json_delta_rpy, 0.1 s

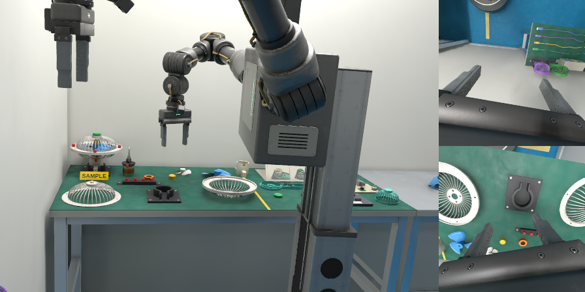R 335 -420 1005, -2 1 -100, 88 47 -2, 74. L 498 392 1292, 0 0 -100, 0 100 0, 110. Base. Camera 300 1204 1368, -8 -97 -22, -100 6 7

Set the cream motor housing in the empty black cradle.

{"right": {"position": {"x": -10.7, "y": -22.6, "z": -13.3}, "rotation": {"roll": -0.2, "pitch": 0.3, "yaw": -3.4}}, "left": {"position": {"x": 0.1, "y": -0.3, "z": 0.1}}}
